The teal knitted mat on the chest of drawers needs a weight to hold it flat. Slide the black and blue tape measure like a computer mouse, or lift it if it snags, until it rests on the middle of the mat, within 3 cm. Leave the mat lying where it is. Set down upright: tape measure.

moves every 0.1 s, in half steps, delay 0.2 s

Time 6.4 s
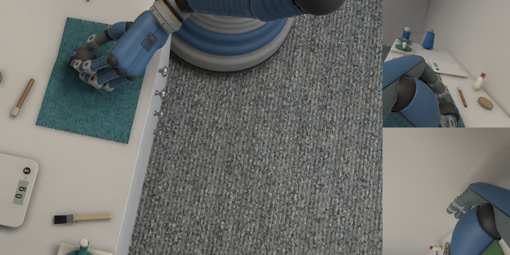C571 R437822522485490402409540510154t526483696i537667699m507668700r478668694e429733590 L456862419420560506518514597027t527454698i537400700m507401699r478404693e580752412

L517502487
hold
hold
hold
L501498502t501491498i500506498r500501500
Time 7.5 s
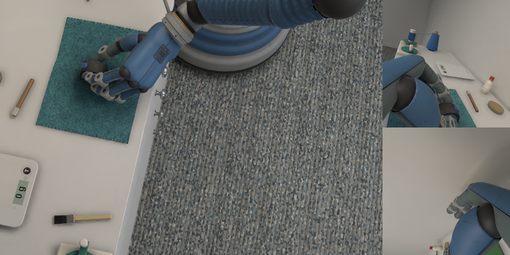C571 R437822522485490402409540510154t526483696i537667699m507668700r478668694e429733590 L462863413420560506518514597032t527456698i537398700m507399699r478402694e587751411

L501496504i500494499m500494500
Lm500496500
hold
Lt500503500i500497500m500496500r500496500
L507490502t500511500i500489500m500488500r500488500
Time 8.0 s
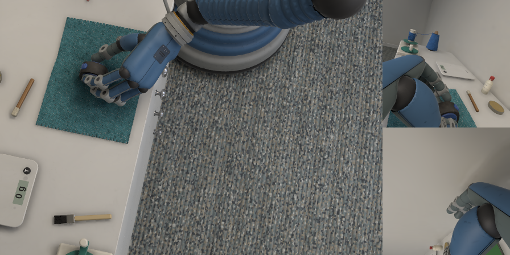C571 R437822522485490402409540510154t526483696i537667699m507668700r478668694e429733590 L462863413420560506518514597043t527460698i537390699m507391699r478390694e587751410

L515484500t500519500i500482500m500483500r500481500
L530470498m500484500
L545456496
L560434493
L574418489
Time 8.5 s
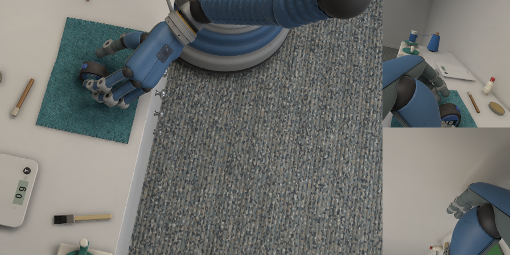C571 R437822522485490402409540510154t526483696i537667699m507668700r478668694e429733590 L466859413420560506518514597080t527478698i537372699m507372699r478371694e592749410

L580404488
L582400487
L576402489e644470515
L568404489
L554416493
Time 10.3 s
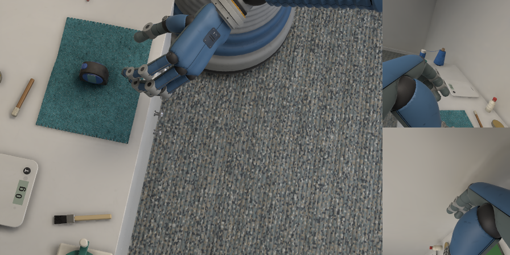C571 R437822522485490402409540510154t526483696i537667699m507668700r478668694e429733590 L489830408420560506518514597082t527479698i537372699m507371699r478371694e637739415

done
